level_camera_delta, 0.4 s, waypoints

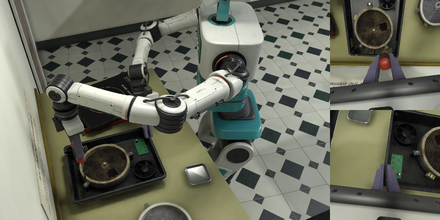R -64 980 922, 16 87 -47, -94 0 -34, 8. L -279 813 691, 0 100 0, 52 0 -86, 27. Base. Camera 1035, 0 68 74, 100 0 0

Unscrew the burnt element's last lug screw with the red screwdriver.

R502500500501498499497 L501510491500540500473 B500500500
